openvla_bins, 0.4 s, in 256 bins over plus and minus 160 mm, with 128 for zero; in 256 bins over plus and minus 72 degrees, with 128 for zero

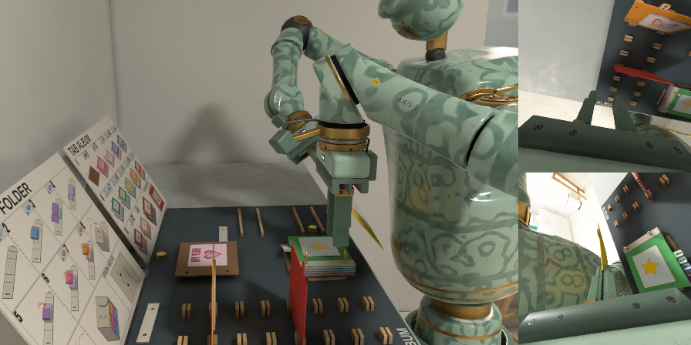R 151 2 1076, 46 77 -44, -79 58 20, 1. L 109 82 709, -1 96 27, -7 -27 96, 30. Base. Camera 1266, 0 -96 -26

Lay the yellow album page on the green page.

102 143 158 129 156 98 0 128 128 128 128 128 128 69 128 128 128
